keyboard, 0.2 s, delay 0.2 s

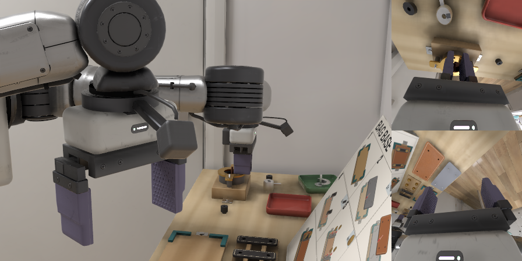R -68 205 481, 0 100 0, -73 0 -68, 94. L 112 410 1220, 0 100 0, -20 0 -98, 16. Base. Camera 473, 0 25 97, 100 0 0

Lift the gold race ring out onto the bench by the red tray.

L> d1 r23 s6 x16
